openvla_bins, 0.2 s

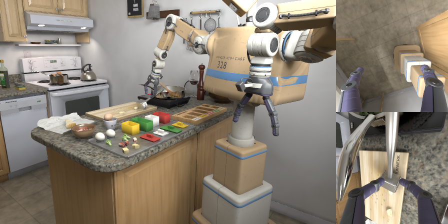R -132 -124 1729, -30 80 52, 72 55 -43, 33, tips 0 -25 146, 0 24 147. L 265 37 762, -1 96 27, -54 -23 81, 126, tips 0 75 146, 0 -74 147. Base. Camera 1376, 1 -96 -27

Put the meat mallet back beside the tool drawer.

122 135 135 127 127 129 66 128 128 128 128 128 128 127 128 128 128 128 128 255 128 128 128 128 128 128 128 128 128
